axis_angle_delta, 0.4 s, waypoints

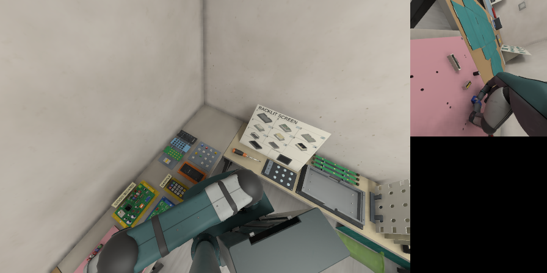R -35 670 813, 34 25 -91, -62 78 -2, 2, tips 17 33 106, 18 57 108, 6 44 71. Base. Camera 6 150 1684, 51 -18 -84, -32 -95 0

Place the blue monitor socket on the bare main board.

position: 0.0 0.0 0.7; rotation: 0.13 -0.74 -0.66 0.1; gripper: 0.0; thumb: 0.0 0.1 -0.1; index: 0.0 -0.2 -0.1; middle: 0.0 0.0 -0.2
base: 0.0 0.0 0.0
